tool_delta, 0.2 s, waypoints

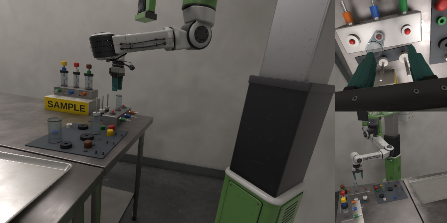R -279 167 1076, 0 100 0, -13 0 -99, 57. Base. Camera 373, 3 24 97, 99 -12 0

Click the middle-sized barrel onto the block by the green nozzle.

R500549508500501499500 B500500500
